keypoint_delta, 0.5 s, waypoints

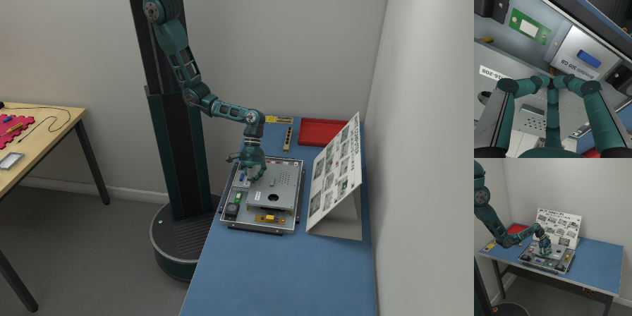R 17 974 1115, 1 100 0, 23 -1 97, 7, tips 0 -15 151, 8 5 151, -11 6 151. Base. Camera 1043, -3 62 79, 100 5 0

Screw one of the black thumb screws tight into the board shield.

R502499498484500523511500477t500500500i499499499m501499499 B500500500
